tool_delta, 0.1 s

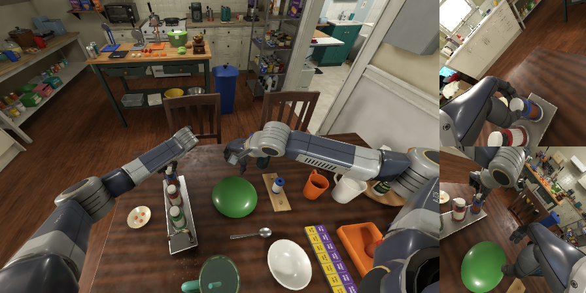R 56 489 391, 0 100 0, -56 0 83, 56, tips 15 11 125, 24 82 126, 6 83 126, -10 40 66, -22 39 60. L -223 598 451, 1 100 1, 99 0 -17, 24, tips 17 -27 124, 25 -66 125, 6 -66 125, -10 -42 56, -22 -42 51. Base. Camera 778, 0 71 70, 100 0 0

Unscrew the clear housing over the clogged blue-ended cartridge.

R499501501500500500499t500500500i500500500m500500500r500500500l500500500 L501500500500499446485t507458480i496522491m499520490r500500500l501501501 B500500500
